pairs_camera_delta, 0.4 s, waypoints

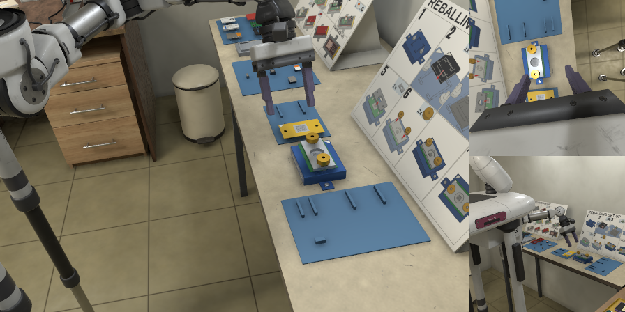R 108 -99 838, 19 96 19, -97 22 -12, 70. Base. Camera 574, -9 -79 -61

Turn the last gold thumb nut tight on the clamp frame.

position x=-19 y=-6 z=-7 rotation rx=-11.4 ry=-16.8 rz=-18.7 | base forward=+0 left=+0 turn_left=+0.1
